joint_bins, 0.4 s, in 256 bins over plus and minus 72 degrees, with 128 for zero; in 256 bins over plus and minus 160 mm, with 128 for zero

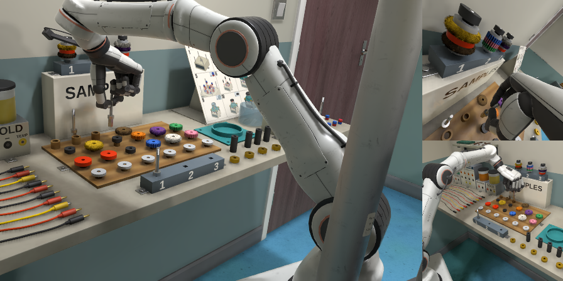R joints -30 37 59 -71 99 60, 733 216 99, 3 -5 -100, 57 -82 6, 0, tips 24 53 154, 27 77 156, 9 62 94, -14 57 84, -30 58 76. Torso joints 394. Base. Camera -360 558 463, 80 -49 -36, -49 -87 10

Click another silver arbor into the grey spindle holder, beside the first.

126 104 165 129 125 145 0 128 128 128 128 128 128 128 128 126 128 129 126 128 129 126 128 128 128 128
